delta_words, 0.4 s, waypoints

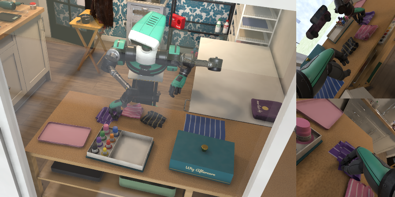R -128 1176 1392, 2 100 -4, -97 3 23, 0, tips 15 39 125, 25 52 126, 6 54 126, -10 40 66, -21 39 60. L 242 1072 1532, 0 100 0, 60 0 80, 19, tips 15 -30 124, 23 -63 125, 6 -64 125, -10 -40 66, -21 -39 59. Base. Camera 1993, 4 59 81, 100 -7 0

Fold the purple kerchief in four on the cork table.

R right 3 down 2 tipaway 0t500512497i498492498m500494498r500500499l500500499 L right 0 open 1t500500500i500499500m500500500r500500500l501500500 B500500500
